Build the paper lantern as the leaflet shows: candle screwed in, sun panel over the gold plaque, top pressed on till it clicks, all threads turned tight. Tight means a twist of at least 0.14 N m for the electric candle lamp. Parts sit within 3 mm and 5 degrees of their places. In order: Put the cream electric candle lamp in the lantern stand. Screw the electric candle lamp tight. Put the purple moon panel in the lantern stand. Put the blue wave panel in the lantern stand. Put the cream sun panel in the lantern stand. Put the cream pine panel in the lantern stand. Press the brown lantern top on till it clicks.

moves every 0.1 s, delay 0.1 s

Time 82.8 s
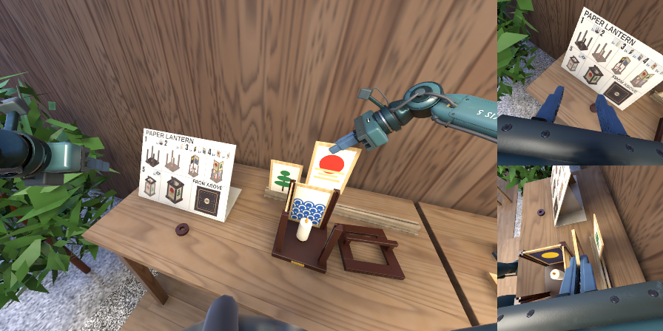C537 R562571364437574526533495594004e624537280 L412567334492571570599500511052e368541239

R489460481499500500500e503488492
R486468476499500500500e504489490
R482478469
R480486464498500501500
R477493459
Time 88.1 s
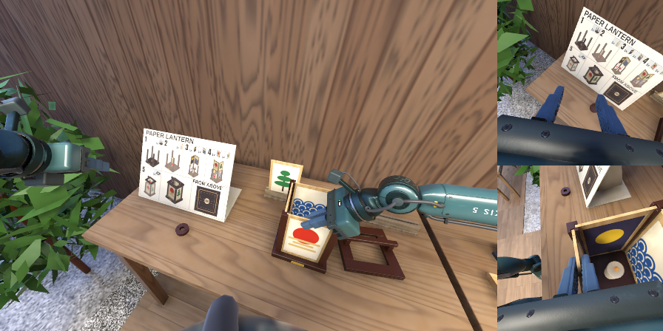C537 R539607325437574523533499594008e630544268 L412567334492571570599500511052e368541239

R500500500
hold
hold
R500497500
R500492500
R500486500
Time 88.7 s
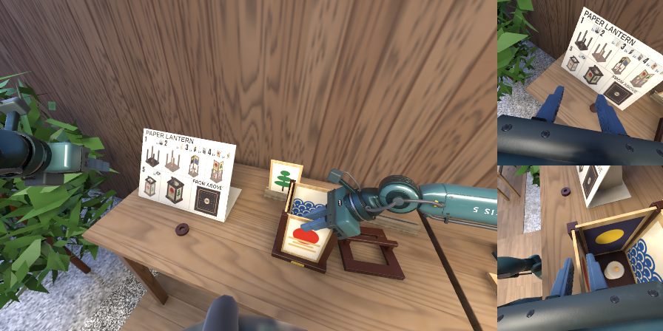C537 R539606325437574523533499594022e630544268 L412567334492571570599500511052e368541239

R501481501500501500503
R503476503500504500500
R505472506500507500506
R508471510500511501500
R512471514500515501500
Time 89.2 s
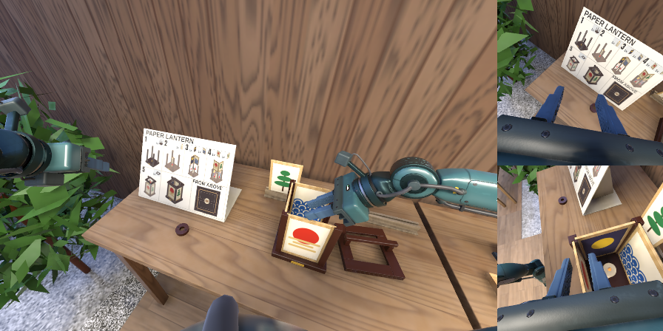C537 R540595326438574527539499592028e632542265 L412567334492571570599500511052e368541239

R516473518500520500500
R519476521501523500500
R521478523501526501500
R523479524501528501500
R524480525501529500500
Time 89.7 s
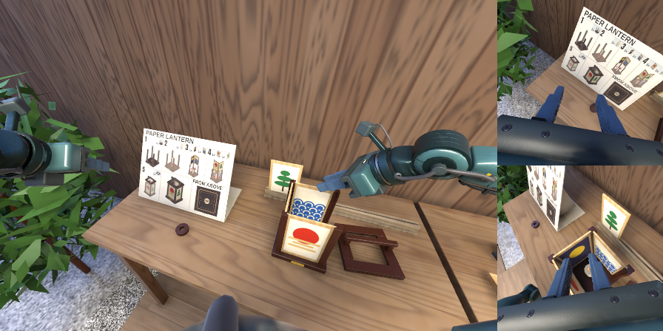C537 R550580337453572551574500568028e633542260 L412567334492571570599500511052e368541239

R524480524501529500500
R523480522501527501500e496489509
R521483519501524501500e496490511
R517485516500520500500e496492512
R513490512500516500500e496494511
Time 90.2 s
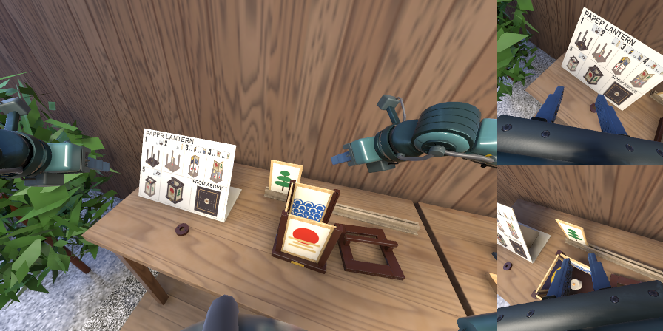C537 R561570348480571568596500529028e632538264 L412567334492571570599500511052e368541239

R510492508500511500500e497495507
R506495505500507500500
R503498503
hold
hold
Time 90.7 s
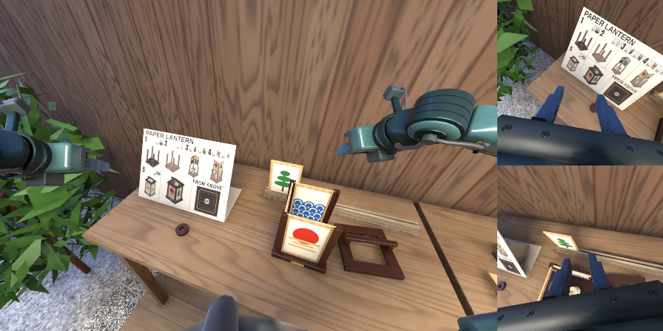C537 R566567352492571570599500511028e630536268 L412567334492571570599500511052e368541239

hold
B501499496
B503494485
B506488470
B509482455
B512478443
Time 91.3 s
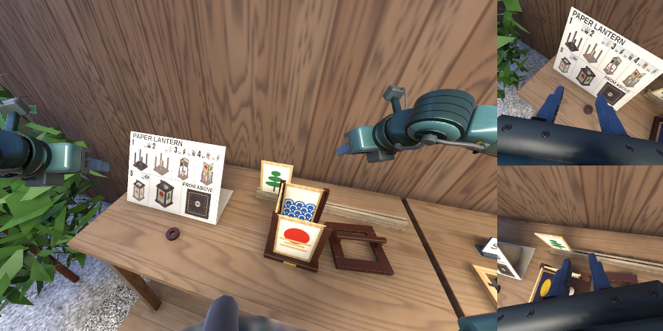C537 R566567352492571570599500511028e629536270 L412567334492571570599500511052e367541236

B513474434
B514472430
B514472429
B513474432
B511477439
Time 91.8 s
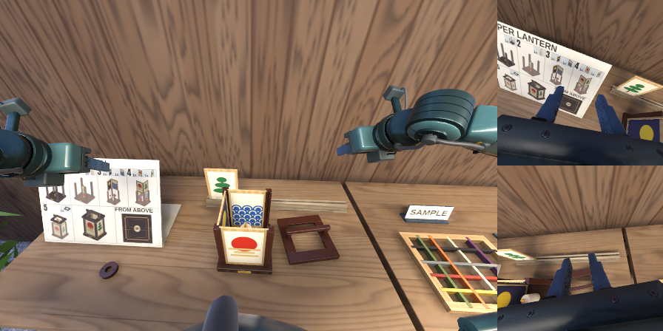C537 R566567352492571570599500511028e627536270 L412567334492571570599500511052e366541234

B510481451
B507486464
B504492480
hold
hold
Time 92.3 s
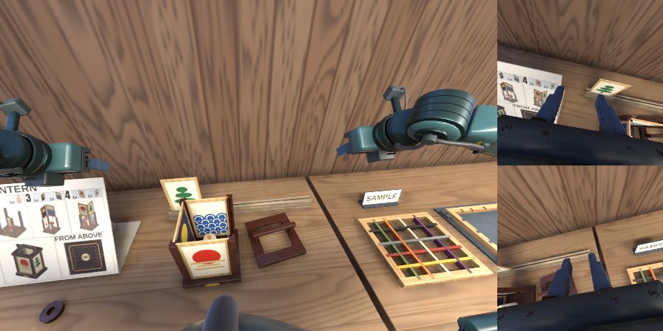C537 R566567352492571570599501511028e629536268 L412567334492571570599500511052e367541239

hold
hold
hold
L502502502500502500494
L504504505500505500489
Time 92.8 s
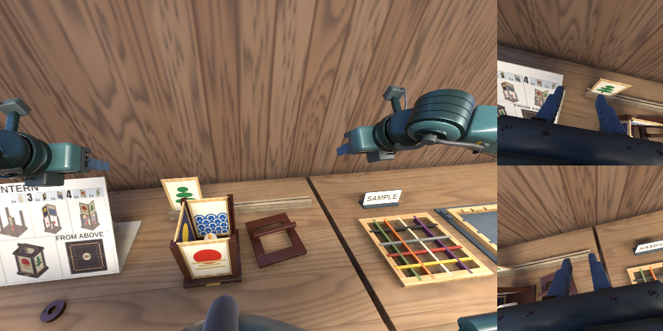C537 R566567352492571570599500511028e630536268 L412567334492571570599500511052e368541239

L508507509500510500500
L511510513500514500494
L515513517500519500500
L518516520499523500495
L521519522499527500500
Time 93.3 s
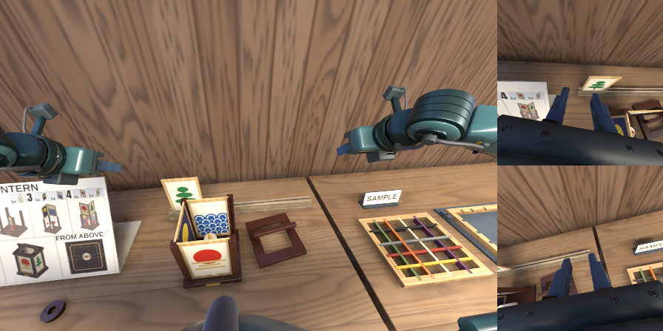C537 R566567352492571570599500511028e630536268 L418572341510571570599500486031e368542241

L524520524500529500500
L524521525500530500500
L524521524500531500500
L523521523500531500500
L523521523500531500500
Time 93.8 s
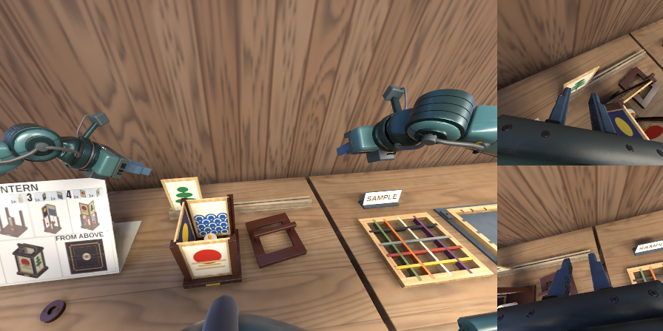C537 R566567352492571570599500511028e630536268 L429582352541572556581500441030e372546255

L523521523500531501500
L522521523500530501500
L520519520500528500500
L517517518500526500500
L513514515501521500500
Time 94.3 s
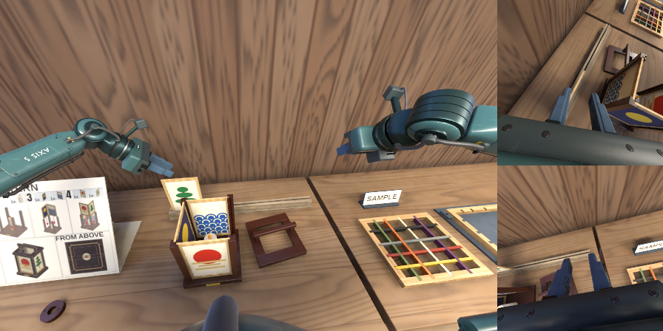C537 R566567352492571570599500511028e630536268 L442594365566572522533499406030e386554278

L510512512501516501500
L506508508500511501500
L504504506500507500500
L502502503
hold
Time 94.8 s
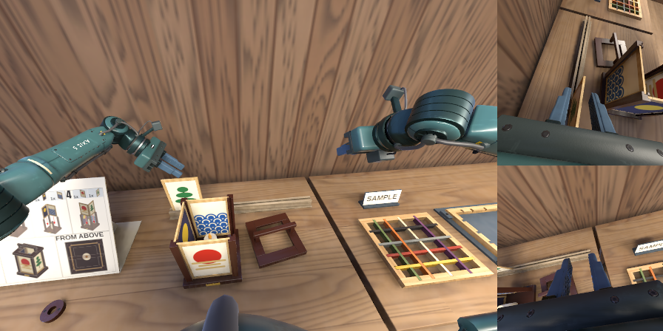C537 R566567352492571570599500511028e630536268 L446599370569572506510500400030e403556291

L500500500500500501500
hold
L500500500
hold
hold
L499500500
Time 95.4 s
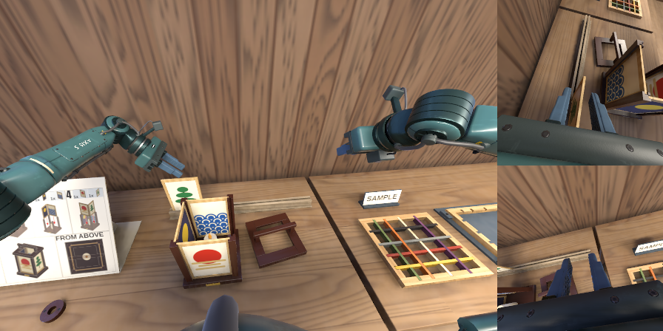C537 R566567352492571570599500511028e630536268 L446599370569573506510500400030e403556292

hold
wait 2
L501503499501500500500
L501507497502500500494
L502511496502499500500
L502514497503499500492
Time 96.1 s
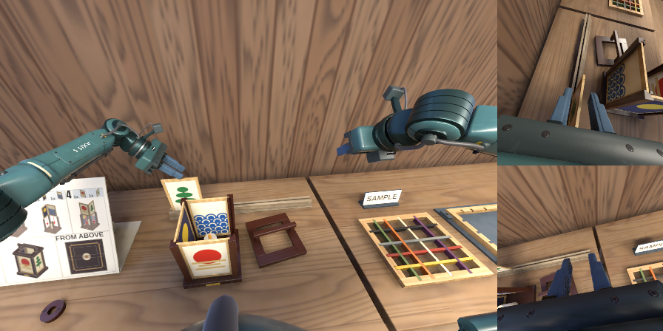C537 R566567352492571570599500511028e630536268 L446601369568572508510502400024e402557291

L502515498
L500514499
L500513500
L500512500
L500509500
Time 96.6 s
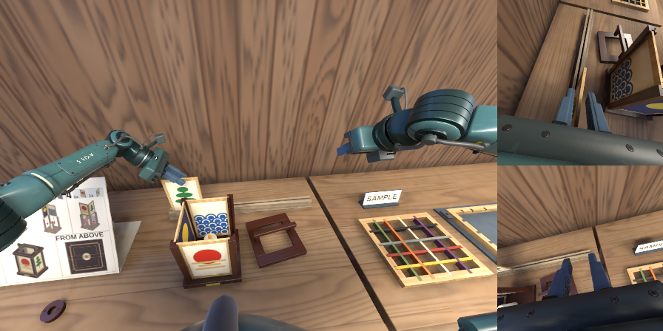C537 R566567352492571570599500511028e630536268 L447608369568572510510504401020e401561289

L500506500500499500497
hold
L500501500500500500500
hold
L500500500500500500483
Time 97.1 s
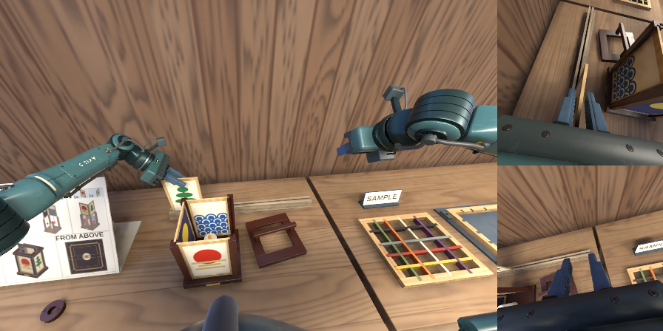C537 R566567352492571570599500511028e630536268 L447611369568572510511504401017e401562289

hold
hold
hold
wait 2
L500497500
L500494500
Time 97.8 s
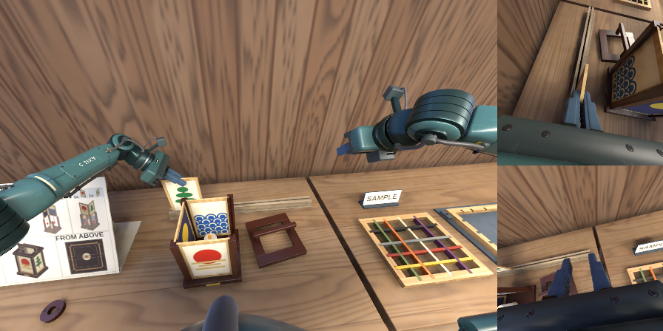C537 R566567352492571570599500511028e630536268 L447611369568572510511504401004e401562289

L500489499
L501485497e493490498
L501479492
L502473486
L503467480
